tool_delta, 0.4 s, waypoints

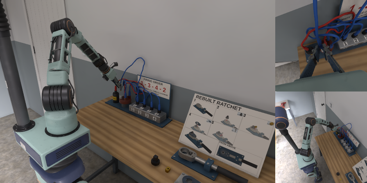R -132 555 1389, 43 79 43, 72 -1 -69, 14. Base. Camera 737, 0 40 92, 100 -1 0

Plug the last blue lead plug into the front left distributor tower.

R491501517500500500486 B500500500
